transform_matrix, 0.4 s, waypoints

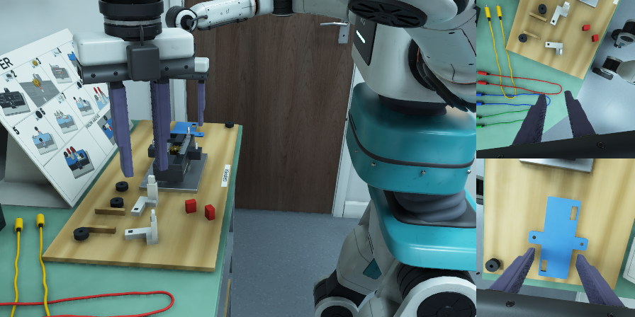R 532 -262 43, 0 0 -100, 100 5 0, 76. L 451 301 210, 0 0 -100, -84 -54 0, 34. Base. Camera 278 780 469, 9 -89 -45, -99 -11 3
right matrix: -0.047 0.999 -0.002 0.532 0.999 0.047 0.002 -0.262 0.002 -0.002 -1.000 0.043; gripper: 0.076
left matrix: 0.544 -0.839 0.002 0.451 -0.839 -0.544 0.002 0.301 -0.001 -0.003 -1.000 0.210; gripper: 0.034
base: 0.000 0.000 0.000

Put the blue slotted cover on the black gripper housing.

right matrix: -0.049 0.999 -0.001 0.533 0.999 0.049 0.001 -0.262 0.001 -0.001 -1.000 0.025
left matrix: 0.543 -0.840 0.001 0.451 -0.840 -0.543 0.004 0.301 -0.002 -0.003 -1.000 0.210
